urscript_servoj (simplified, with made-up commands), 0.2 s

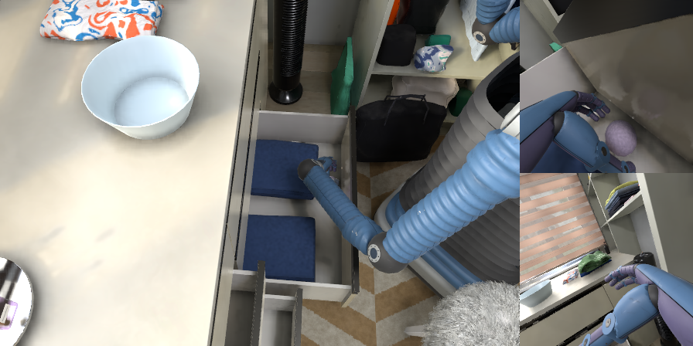R joints 47 12 -7 141 56 -92 80, 533 -34 1103, -1 93 -36, 100 4 9, 116, tips 15 -27 139, 23 111 142, 6 111 142, -11 111 137. L joints 11 26 -28 74 71 -55 -61, 485 231 168, -26 -12 -96, -47 88 2, 93, tips 15 13 141, 23 -95 142, 6 -96 142, -11 -97 138. Torso joints 234. Camera 48 951 1743, 37 -29 -88, -66 -76 -2
right: servoj([0.8154, 0.2099, -0.1159, 2.4659, 0.9713, -1.5998, 1.3933])
right: rq_move(0)
right: set_thumb([0.015, -0.027, 0.139])
right: set_index([0.023, 0.111, 0.142])
right: set_middle([0.006, 0.111, 0.142])
right: set_ring([-0.011, 0.111, 0.137])
left: servoj([0.1967, 0.4622, -0.4913, 1.2852, 1.2348, -0.9667, -1.0590])
left: rq_move(50)
left: set_thumb([0.015, 0.013, 0.141])
left: set_index([0.023, -0.095, 0.142])
left: set_middle([0.006, -0.096, 0.142])
left: set_ring([-0.011, -0.097, 0.138])
set_torso([0.234])

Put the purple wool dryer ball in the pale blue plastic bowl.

left: servoj([0.2075, 0.4348, -0.4895, 1.2134, 1.2722, -0.9553, -1.1389])
left: set_ring([-0.010, -0.097, 0.138])
